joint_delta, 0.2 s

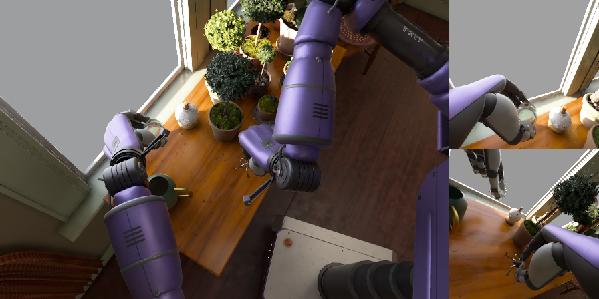R joints 110 23 -118 127 72 -103 151, 584 -232 106, -2 -11 -99, 66 -75 7, 14, tips 26 51 217, 28 105 219, 12 79 110, -18 75 98, -39 74 89. L joints 80 5 -75 58 79 -43 39, 939 -205 153, -19 -57 -80, -94 34 -1, 63, tips 26 -36 217, 42 -125 219, 11 -125 219, -18 -75 98, -39 -73 89. Torso joints 395. Camera 599 203 1062, 8 -42 -90, -95 -30 5

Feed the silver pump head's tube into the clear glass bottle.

R511509530519484528507486t504530491i504474490m500500500r500500500l501500500 L510531516546529473500486t502469494i498516497m500515496r500499499l501500500
